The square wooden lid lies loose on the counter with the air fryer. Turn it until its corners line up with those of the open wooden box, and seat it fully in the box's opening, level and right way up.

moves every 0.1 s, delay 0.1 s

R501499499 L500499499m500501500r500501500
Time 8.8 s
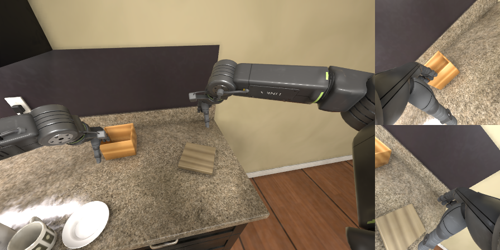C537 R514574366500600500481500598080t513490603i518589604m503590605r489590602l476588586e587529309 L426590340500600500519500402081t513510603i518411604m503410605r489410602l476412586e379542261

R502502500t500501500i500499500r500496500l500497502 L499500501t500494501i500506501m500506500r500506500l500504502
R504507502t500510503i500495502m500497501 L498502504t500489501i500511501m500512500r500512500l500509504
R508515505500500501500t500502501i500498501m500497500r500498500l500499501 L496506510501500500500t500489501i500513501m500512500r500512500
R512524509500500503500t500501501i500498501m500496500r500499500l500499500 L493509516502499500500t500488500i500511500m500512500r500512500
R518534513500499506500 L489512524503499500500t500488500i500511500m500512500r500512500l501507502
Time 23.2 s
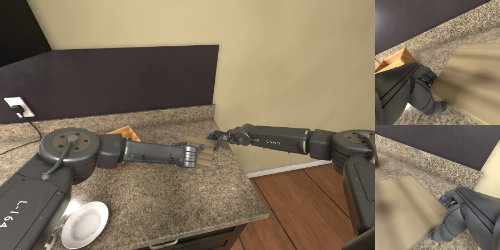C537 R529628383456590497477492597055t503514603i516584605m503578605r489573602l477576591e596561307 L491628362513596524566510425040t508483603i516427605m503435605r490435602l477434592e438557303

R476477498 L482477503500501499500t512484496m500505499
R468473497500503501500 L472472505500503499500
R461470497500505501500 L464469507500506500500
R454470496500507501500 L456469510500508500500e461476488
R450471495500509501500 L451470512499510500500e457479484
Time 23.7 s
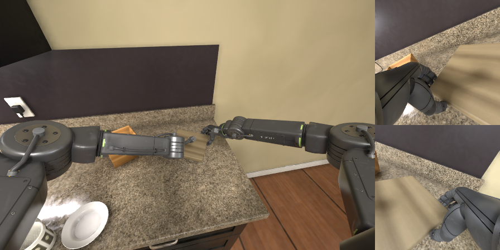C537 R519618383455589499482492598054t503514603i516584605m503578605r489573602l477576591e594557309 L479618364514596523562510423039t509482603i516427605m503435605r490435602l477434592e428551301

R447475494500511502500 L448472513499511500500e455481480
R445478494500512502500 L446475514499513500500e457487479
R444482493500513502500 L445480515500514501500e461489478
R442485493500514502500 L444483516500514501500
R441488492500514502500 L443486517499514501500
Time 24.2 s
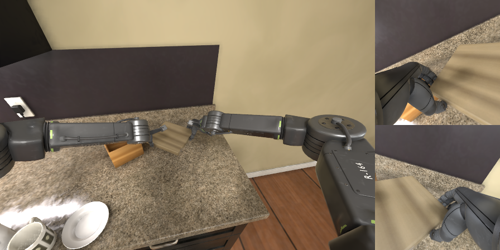C537 R498609383455589506500493600054t503514603i516584605m503578605r489573602l477576591e583556316 L456609370516597519548510413039t509482603i516427605m503435605r490435602l477434592e409543293

R440491492500515502500 L443487517499515500500
R439493492500514502500 L443490517499515500500
R438494492500514502500 L444491516500515500500t512484496e483503487
R437495493500514502500 L444494516500514501500e488505490
R437497493500513502500 L444495516500513501500
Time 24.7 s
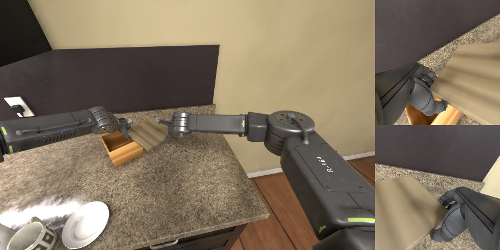C537 R475606381455588515521495598054t503514603i516584605m503578605r489573602l477576591e562558322 L431605378518597513527508404039t510482603i516427605m503435605r490435602l477434592e397543284

R436499494500512502500 L444496516500512501500
R436501495500511502500 L445498515500511500500
R438502497500509502500 L447500512500509500500
R442503498501506502500 L451503510500506500500
R451504500 L460505506
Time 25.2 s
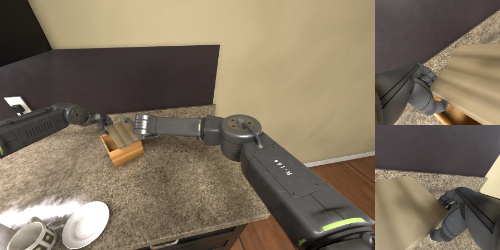C537 R449607381457588521537497593054t503514603i516584605m503578605r489573602l477576591e533560321 L406604384519598509511507401039t510482603i516427605m503435605r490435602l477434592e394551282

R461506500 L469506504
R472506499 L481506501
R482505498 L490505500
R490502497 L498503499
hold
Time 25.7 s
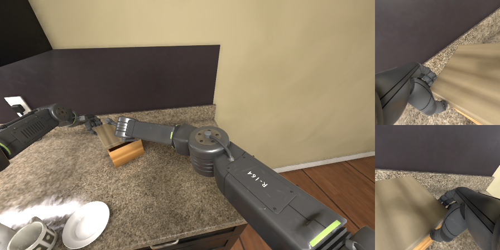C537 R436610382457588522539496592054t503514603i516584605m503578605r489573602l477576591e513563313 L393607386519598509510508401039t510482603i516427605m503435605r490435602l477434592e398558285

hold
hold
R498501495500502499500 L507503500500502498500
R499504493499503497500 L507508500499504497500
R499507494 L507511500
R499508495 L507511499
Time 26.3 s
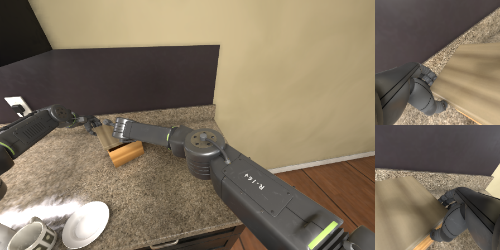C537 R435611381458588522541496591054t503514603i516584605m503578605r489573602l477576591e510564311 L392609387520598509508507401039t510482603i516427605m503435605r490435602l477434592e399560287

R499508496 L507508498
R499506496 L508506498500500499500
R501504496 L509503497
R502501496 L510501497
R503500496 L512499497
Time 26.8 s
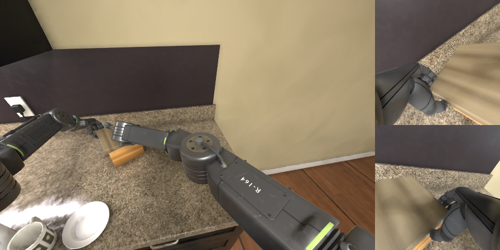C537 R436614381460589522542496591054t503514603i516584605m503578605r489573602l477576591e508566310 L392613387522597508507507400039t510482603i516427605m503435605r490435602l477434592e401563288

R504499497 L512499498
R502499497500500499500 L510501499500500498500
R500499497500500497500 L508505498499500496500
R498500496500500496500 L506507498499500494500
R497500496500500496500 L505506498
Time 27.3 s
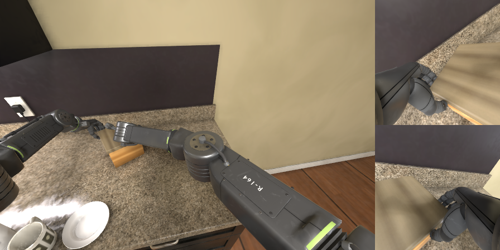C537 R437615381462590522542495591054t503514603i516584605m503578605r489573602l477576591e510565311 L394615387523597508507507400039t510482603i516427605m503435605r490435602l477434592e401563288

R496500497 L505503498500501496500
R496499497 L504501498t511485497i501513499m500504500
R496501497 L505502498
R497502497 L506503499
R497502497500499500500
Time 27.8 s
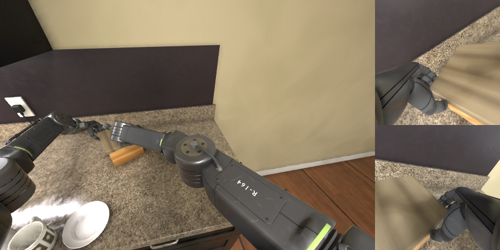C537 R436615381465591522542494591054t502514603i516584605m503578605r489573602l477576591e505566308 L393616387528596508507506400038t511482603i516427605m502435605r490435602l477434592e405566291

hold
L507502499499500500500
hold
L506502499
hold
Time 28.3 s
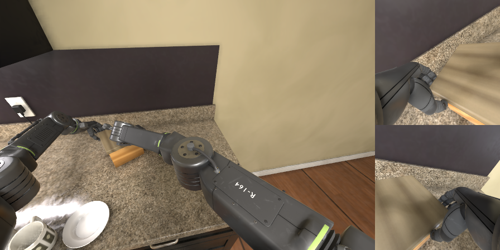C537 R436615382466591522542494591054t502514603i516584605m503578605r489573602l477576591e503566307 L392616387528596508507506400038t511481603i516426605m502435605r490435602l477434592e406566292

Lt509487497m500505499
Rt511516498r500501500 Lt507490498i501510500m500504499
R499501496t510507501i501489502m500497500r500504500l500503499 L505501499t502497500i500503500m500501500
R501500496t508489503i501498502m500505501r500512501l500508497 L503500499t500501500i500499500m500499500r500499500l500499500
R503499496t506477500i501504500m500510500r500515500l500509496 L500499499i500499500m500498500r500498500l500498500e519500511
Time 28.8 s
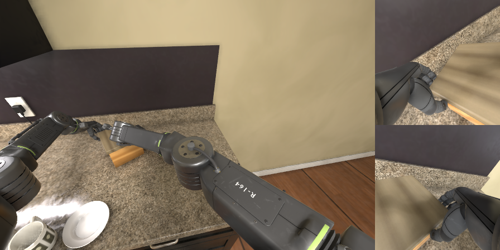C537 R436615381466591522542494591055t503514603i517585605m503579605r489575602l476578591e503566307 L392616387528596507507506400039t510482604i516426605m502434605r490435602l477434592e407566292

R505499496t508476499m500511500r500510500l500507496 L499499498t501502500i500498500m500498500r500497500l500497500e527500514
R508498496t509480496i501503499m500507499r500507499l500506497 Lt501502500i500498500m500497500r500497500l500497500e523500511
R510497496t505492498 Lt501508500i500495500m500494500r500494500l500494500
Rt502499500 Lt501515501i501490500m501490500r500489500l500493499
Lt502519501i501489500m501486500r500487500l500490497
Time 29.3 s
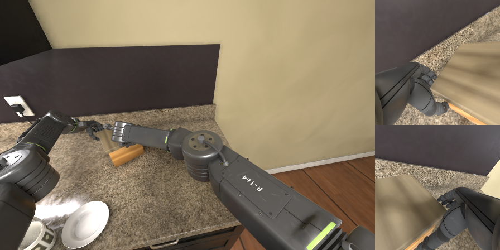C537 R438614380465591522541494591080t514487602i518589604m503590605r489590602l477587586e509565311 L392616387528596507507505400050t511487604i516421605m502429605r490429602l477427592e414565296

Rt499502501i500499500 L502498496t502519500i502494500m501483500r500483500l500488495
Lt501514499i501496500
Ll499492496
Ri500503499
Ri500504499
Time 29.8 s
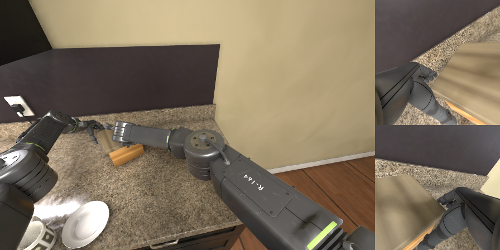C537 R438614380465591522541494591080t513489603i517585605m503590605r489590602l476588586e511565311 L392616387528596507507505400081t512510603i517412604m503411605r490411602l477414587e414565295

R502499498
R503499498
R504499498
R504499498
hold
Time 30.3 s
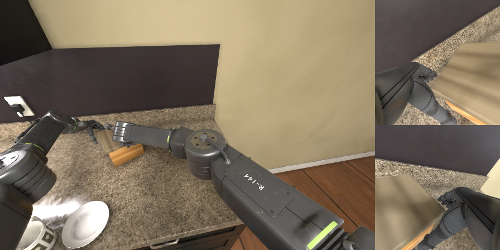C537 R439614380465591522541494591080t513490603i518589604m503590605r489590602l476588586e511565312 L392616387528596507507505400081t512510603i517412605m503410605r490410602l476413586e413565295

hold
hold
Le508499504
Le509500503
Le507501502
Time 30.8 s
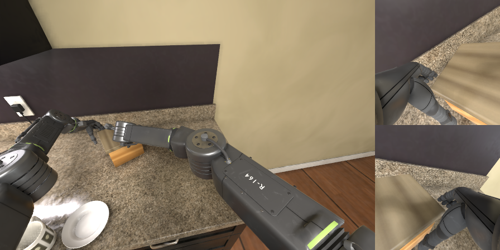C537 R439614379465591522541494591080t513490603i518589604m503590605r489590602l476588586e511564312 L392615387528596507507506400081t512510603i517412605m503410605r490410602l476413586e414565295

R503497499 L503496497e494501496
R504494498 L502492496e475499486
R505488496 L502488493e460496476
R507481495 L503484489
R511475492 L504477486
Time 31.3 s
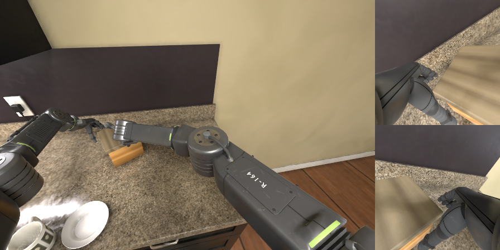C537 R439612379465591522541494591080t513490603i518589604m503590605r489590602l476588586e512563313 L391613387527596507507505400081t512510603i517412605m503410605r490410602l476413586e408564293

R517468488 L504467483
R523466483 L504464477
R529466476 L504465470
R532471469e540467512 L503470464
R534477466e538460508 L503477461
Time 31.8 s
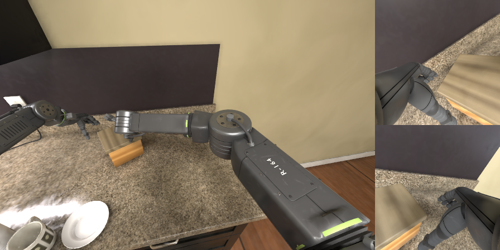C537 R446600374465591523541493591080t513490603i518589604m503590605r489590602l476588586e525555319 L392602380527596507507506400081t512510603i517412605m503410605r490410602l476413586e391557279

R534484467e531460504 L502484462
R531490471e526464500 L502490466
R525494476e519472498 L502493473
R519497482e512478497 L502495480
R513498488e507487498 L501496487
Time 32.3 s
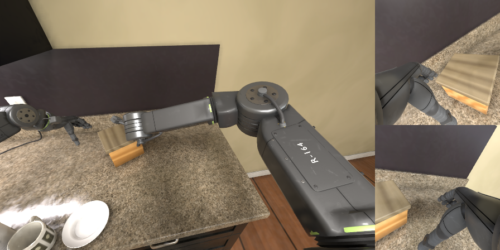C537 R460593361465591523541493591080t513490603i518589604m503590605r489590602l476588586e539539321 L393595365528596508507506400081t512510603i517412605m503410605r490410602l476413586e380552265

R508499493e503493499 L501498493
L501499497500500500500
L502499498
hold
hold
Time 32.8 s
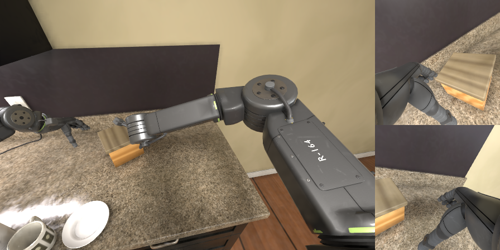C537 R462593358465591522541494591080t513490603i518589604m503590605r489590602l476588586e541536321 L393595363528596507507506400081t512510603i517412605m503410605r490410602l476413586e378552261

hold
hold
L502499499
R501500500 L503499499
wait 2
R501499499
L501498499
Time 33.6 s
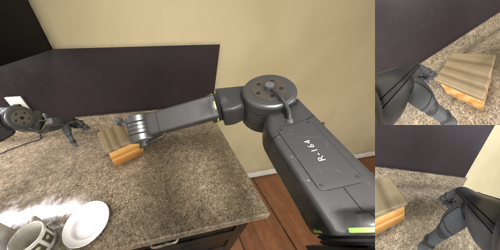C537 R462593359465591522541494591080t513490603i518589604m503590605r489590602l476588586e541536321 L393595363528596507507506400081t512510603i517412605m503410605r490410602l476413586e378552261

hold
hold
L502499499
hold
hold
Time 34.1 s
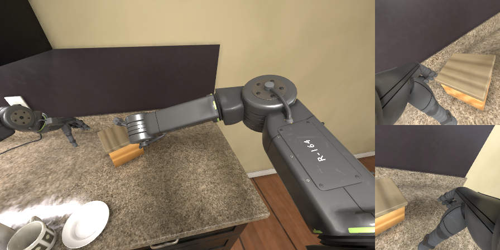C537 R462593359465591522541494591080t513490603i518589604m503590605r489590602l476588586e541536321 L393595363528596507507506400081t512510603i517412605m503410605r490410602l476413586e378552261

hold
hold
hold
hold
hold
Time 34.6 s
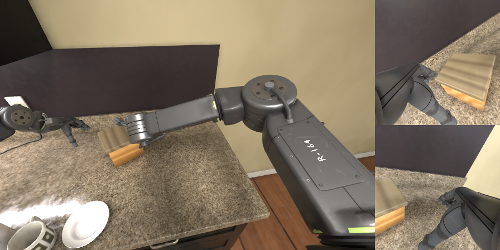C537 R462593359465591522541494591080t513490603i518589604m503590605r489590602l476588586e541536321 L393595363528596507507506400081t512510603i517412605m503410605r490410602l476413586e378552261

done
